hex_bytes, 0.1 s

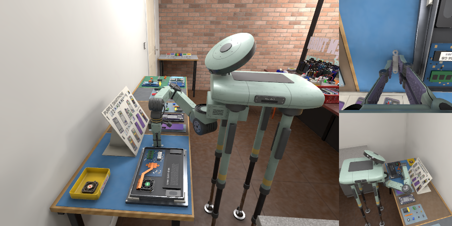R -70 640 889, 0 100 0, -6 0 -100, 13. Base. Camera 651, 0 45 89, 100 0 0

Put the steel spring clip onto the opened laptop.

8018027E4800800800F1D800800800
